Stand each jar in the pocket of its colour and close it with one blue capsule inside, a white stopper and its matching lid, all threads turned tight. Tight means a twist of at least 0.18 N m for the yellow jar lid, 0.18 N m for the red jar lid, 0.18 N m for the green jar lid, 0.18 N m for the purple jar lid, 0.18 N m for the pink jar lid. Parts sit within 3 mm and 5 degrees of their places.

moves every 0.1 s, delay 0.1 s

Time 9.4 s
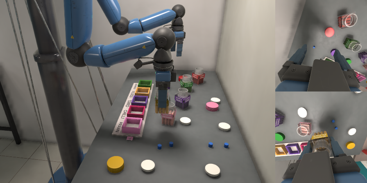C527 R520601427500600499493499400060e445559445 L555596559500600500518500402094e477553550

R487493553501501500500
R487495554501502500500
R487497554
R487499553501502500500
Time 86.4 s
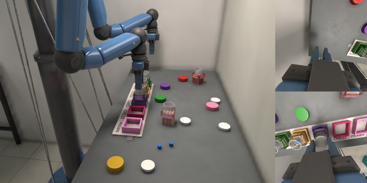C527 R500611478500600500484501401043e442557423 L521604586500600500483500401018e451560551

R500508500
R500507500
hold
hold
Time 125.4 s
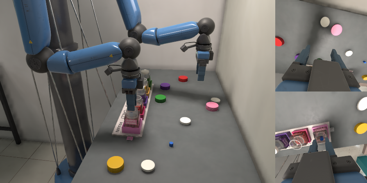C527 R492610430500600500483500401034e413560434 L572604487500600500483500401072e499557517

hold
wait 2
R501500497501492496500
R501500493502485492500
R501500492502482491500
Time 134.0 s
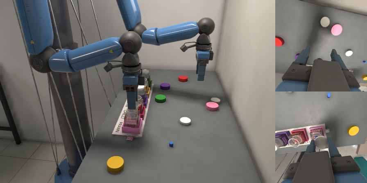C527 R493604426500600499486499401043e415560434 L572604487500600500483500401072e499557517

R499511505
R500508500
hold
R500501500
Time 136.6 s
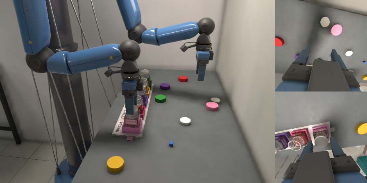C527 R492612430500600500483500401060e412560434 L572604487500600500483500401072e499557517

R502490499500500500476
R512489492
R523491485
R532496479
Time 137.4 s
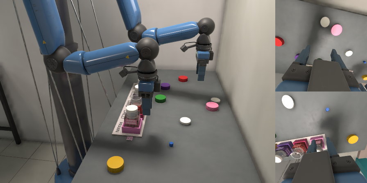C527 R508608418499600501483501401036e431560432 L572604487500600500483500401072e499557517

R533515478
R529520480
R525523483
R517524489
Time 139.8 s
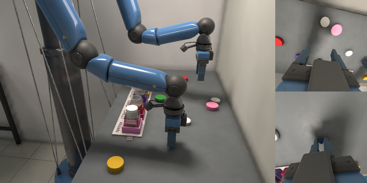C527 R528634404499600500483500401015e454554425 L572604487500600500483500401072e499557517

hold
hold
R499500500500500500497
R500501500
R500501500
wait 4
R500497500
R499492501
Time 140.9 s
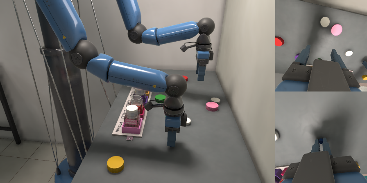C527 R528633404499600500483500401014e454554425 L572604487500600500483500401072e499557517

R497479504
R494466509
R488461518
R481463526
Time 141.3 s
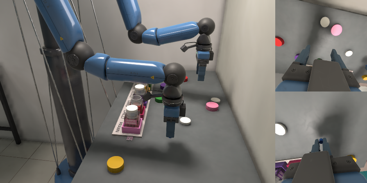C527 R526623407500600500483500401014e450555426 L572604487500600500483500401072e499557517

R477468533
R474473537
R472480540
R471485541
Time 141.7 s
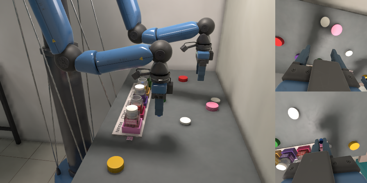C527 R516609422500600500483500401014e439559431 L572604487500600500483500401072e499557517

R471490542
R470494543
R471498542
R473501539
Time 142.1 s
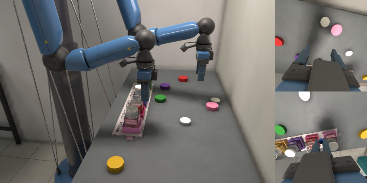C527 R504605441500600500483500401014e427560434 L572604487500600500483500401072e499557517

R478504533
R483507525
R490512514
R497514505
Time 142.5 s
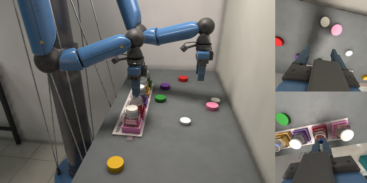C527 R496608453500600500483500401014e420560434 L572604487500600500483500401072e499557517

R500510501
R500504500
hold
hold
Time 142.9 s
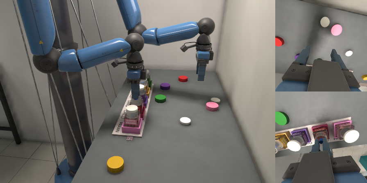C527 R495611454499600500483500401014e419560433 L572604487500600500483500401072e499557517

R500501500
R501502500500500500503
hold
hold
hold
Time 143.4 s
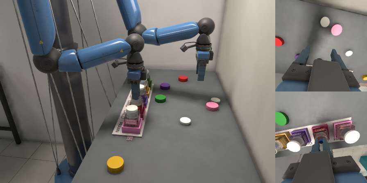C527 R496612454499600500483500401017e419560433 L572604487500600500483500401072e499557517

hold
hold
R500496500
R500494500
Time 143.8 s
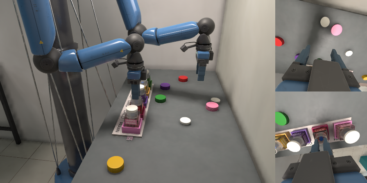C527 R496612454499600500483500401017e419560433 L572604487500600500483500401072e499557517

R500495500
hold
hold
hold
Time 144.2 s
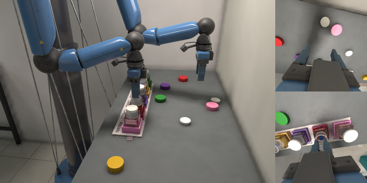C527 R496610454499600500483500401017e419560433 L572604487500600500483500401072e499557517

R495493491 L507500491500496500503
R490487481500500499500 L514501480500491500500
R484488468 L521508469500487500500
R479490457 L525517464500484500500
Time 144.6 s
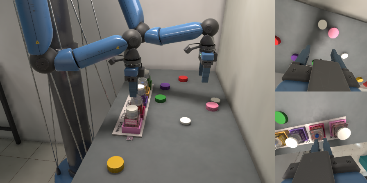C527 R493606449501600500483501401017e416560433 L576605481500600500492500400072e503555514

R477492453 L522528469500483500503
R476494452 L516535477499483499500
R476496453 L509535488499486499500
R476496453 L504530495499489499500
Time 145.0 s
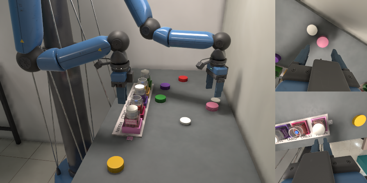C527 R482603428501600501483501401017e404559435 L584618468500600500517500401075e514549506

R476497453 L501522499500494499500
R476498452 L500514499500498500500
R476499452 L500508500
R476500451 L500504500
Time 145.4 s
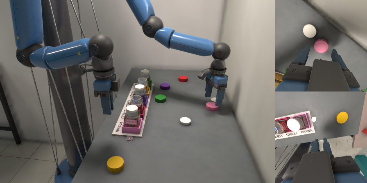C527 R471602408501600501483501401017e400558443 L585626468500600500525500403075e517547504

R476501451
R476502453
R479503458
R482504464
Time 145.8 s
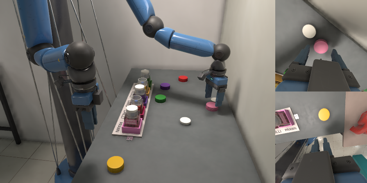C527 R460603388501600501483501401017e408558448 L585627468500600500525500403075e517547504

R487504474
R492503484
R497501492
hold
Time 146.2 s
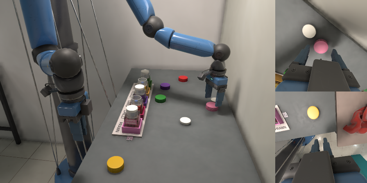C527 R454604378501600501483501401017e413559446 L585627467500600500525500403075e517547504

hold
L500506500
L500513500
L500516500
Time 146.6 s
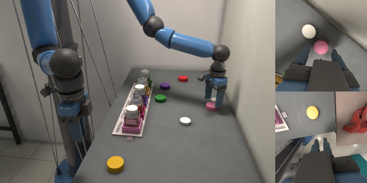C527 R454604378500600500483500401017e413559445 L585629468500600500525500403075e517547504

L500514500500500499465
L500510500
L500506500
hold
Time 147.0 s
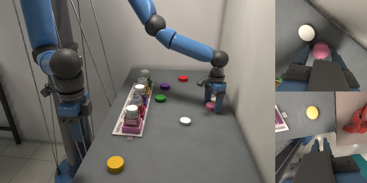C527 R455604378500600500483500401017e413559445 L585634468500600500525500403070e519545503

hold
hold
hold
L500496501
L499490500500499500500
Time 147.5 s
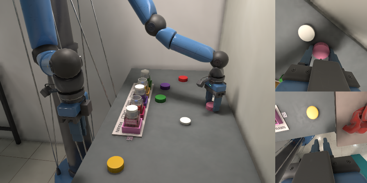C527 R454604378500600500483500401017e413559445 L585635468500600500525500403054e520545503

L495479498500496500500
L489469495500493500500
L479465491500490501500
L470466487500488501500
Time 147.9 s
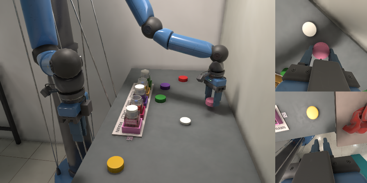C527 R455604378500600500483500401017e413559445 L583626467501600500530500405054e514549505

L464470484500487500500
L461474483500486500500
L459479482500486501500
L457482481500487501500
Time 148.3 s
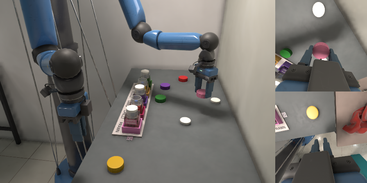C527 R454604378500600500483500401017e413559445 L568613461501600500548499412054e502554507

L456485480500487501500
L456488480500486501500
L455490480500486501500
L455491480500487500500
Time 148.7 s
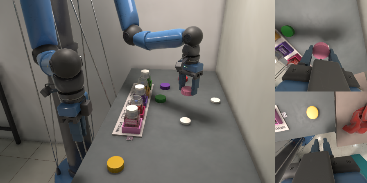C527 R454604378500600500483500401017e413559445 L549606453501600500565500424054e493557509

L455493480500487500500
L455495480499487501500
L454497480499486501500
L455498479500486501500
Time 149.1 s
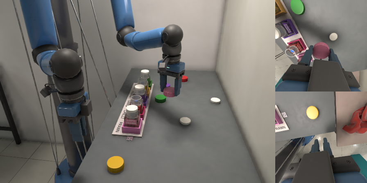C527 R454604378500600500483500401017e413559445 L528603445501600500579500439054e485558511

L455499479500487501500
L455500480500487500500
L456501481500487500500
L460502482499487501500
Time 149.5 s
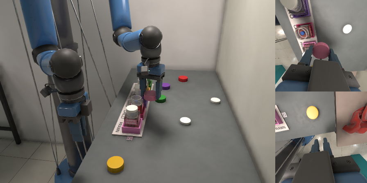C527 R454604378500600500483500401017e413559445 L508602437501600500590500456054e481559510

L467504484499488501500
L474506488500491500500
L486508494
L496510498
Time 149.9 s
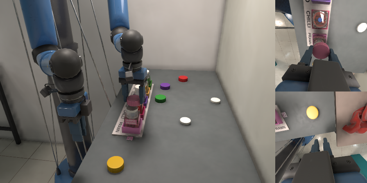C527 R454604378500600500483500401017e413559445 L493604430501600500596499472054e479558508

L500507500
L500503500
hold
L500500500
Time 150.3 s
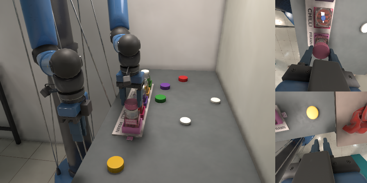C527 R454604378500600500483500401017e413559445 L492607430500600500596500473054e478558508

hold
hold
L500503500
L500506500
L500507500
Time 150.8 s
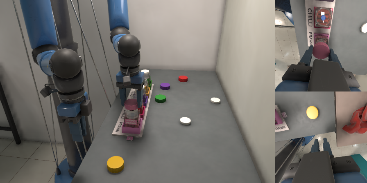C527 R454604378500600500483500401017e413559445 L492608430501600500596500473054e478558508

L500508500
L500508500
L500506500
hold
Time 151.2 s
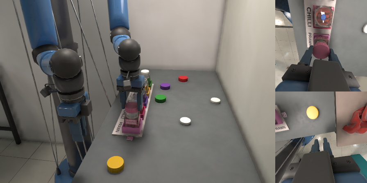C527 R454604378500600500483500401017e413559445 L492611430500600500596500473054e478559508

L500501500
hold
hold
L500501500500515500500
L500501500500531500500
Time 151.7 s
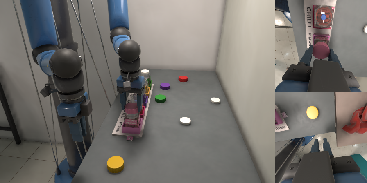C527 R454604378500600500483500401017e413559445 L492612430500600500595500470054e478558508

L500501500500542500500
L500501500500549500500
L500501500500552500500
L500501500500552500500
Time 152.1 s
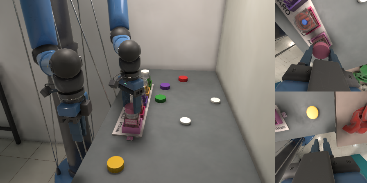C527 R454604378500600500483500401017e413559445 L492612430500600500557500418054e478558508

L500501500500552500500
L500501501500551500500
L500501501500551500500
L500501500500552500500
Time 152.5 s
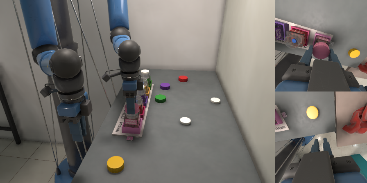C527 R454604378500600500483500401017e413559445 L492612430500600500484500401054e478559508

L500501500500552500500
L500501500500551500500
L500501500500551500500
L500501500500551500500
